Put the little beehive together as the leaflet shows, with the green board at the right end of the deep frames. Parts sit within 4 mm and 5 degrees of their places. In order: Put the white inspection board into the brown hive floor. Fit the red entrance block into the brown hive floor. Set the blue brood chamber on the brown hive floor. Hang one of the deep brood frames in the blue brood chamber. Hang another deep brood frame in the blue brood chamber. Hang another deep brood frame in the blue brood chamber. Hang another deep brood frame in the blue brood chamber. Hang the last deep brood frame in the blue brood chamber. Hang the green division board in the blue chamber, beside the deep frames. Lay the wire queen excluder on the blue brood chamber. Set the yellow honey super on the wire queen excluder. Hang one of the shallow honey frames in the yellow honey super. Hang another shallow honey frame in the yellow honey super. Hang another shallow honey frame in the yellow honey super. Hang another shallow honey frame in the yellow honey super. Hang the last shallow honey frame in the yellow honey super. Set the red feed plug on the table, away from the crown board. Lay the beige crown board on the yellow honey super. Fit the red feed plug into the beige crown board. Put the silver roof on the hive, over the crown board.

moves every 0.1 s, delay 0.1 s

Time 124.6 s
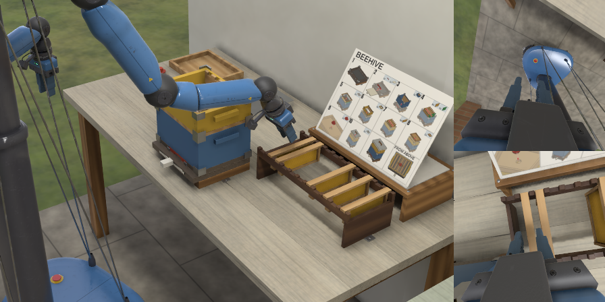C533 R554803743539588526556500417028e457737702 L354786786500600500576500435032e307736721

R500525500
R499515500
hold
R500499500
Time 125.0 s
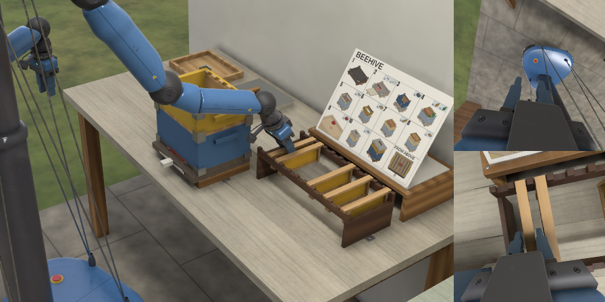C533 R554814743539588526556500417028e460736703 L354786786500600501576500435032e307736721

R500499499500500500472
hold
R500500500
hold
